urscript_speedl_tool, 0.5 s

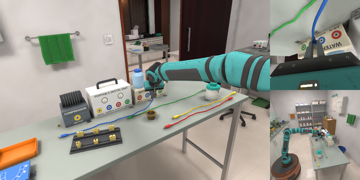R 75 421 911, -7 79 61, -99 0 -12, 13. Camera 496, -3 39 92, 100 8 0

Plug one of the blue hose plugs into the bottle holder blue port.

speedl(in_tool([0.015, 0.010, 0.019, -0.36, -0.06, -0.45]), a=5)
rq_move(255)
